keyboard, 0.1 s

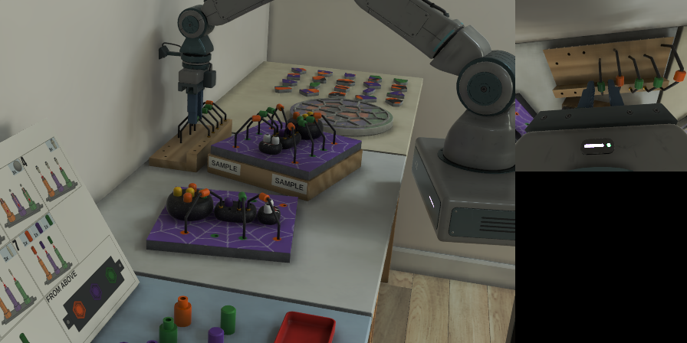R -123 530 1690, 0 100 0, 25 0 97, 24. Base. Camera 1419, 2 36 93, 100 -5 0

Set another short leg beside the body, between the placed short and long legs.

> x24
